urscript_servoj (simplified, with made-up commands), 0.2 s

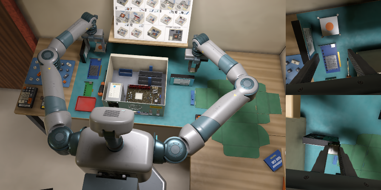R joints 101 49 -104 91 -83 84 -139, 649 -348 1031, -1 1 -100, 0 -100 -1, 29. L joints 92 26 -98 56 -84 85 -151, 782 265 991, 0 0 -100, 0 -100 0, 85. Torso joints 759. Base. Camera -240 -151 2401, 45 5 -89, 9 -100 -1
right: servoj([1.7582, 0.8606, -1.8104, 1.5910, -1.4411, 1.4692, -2.4335])
right: rq_move(197)
left: servoj([1.6027, 0.4613, -1.7167, 0.9780, -1.4736, 1.4750, -2.6319])
left: rq_move(85)
set_torso([0.759])
set_base([0.000, 0.000, 0.0000])

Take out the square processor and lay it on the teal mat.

right: servoj([1.6894, 0.9084, -1.8405, 1.4973, -1.4825, 1.3991, -2.5701])
right: rq_move(203)
left: servoj([1.6008, 0.4605, -1.7171, 0.9764, -1.4741, 1.4739, -2.6328])
set_torso([0.760])
